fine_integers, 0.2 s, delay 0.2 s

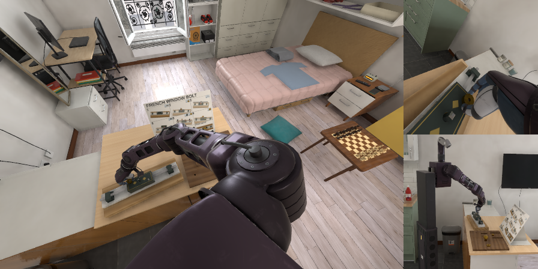R 507 45 110, 0 -1 -100, 27 96 -1, 9, tips 12 24 104, 13 55 104, 5 37 59, -8 34 53, -18 33 48. Base. Head -48 55. Camera 100 -55 810, 38 -43 -82, -74 -67 0
50714,4529,10993,-4331,-31082,180,949,1240,2386,10372,1295,5523,10428,520,3668,5897,-827,3377,5294,-1778,3350,4792,0,0,0,-8366,9591

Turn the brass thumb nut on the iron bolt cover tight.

50604,4617,11033,-10732,-29423,86,0,1503,4322,9716,1553,3758,9848,522,3658,5435,-820,3381,4990,-1694,3438,4476,0,7,2,-8363,9591
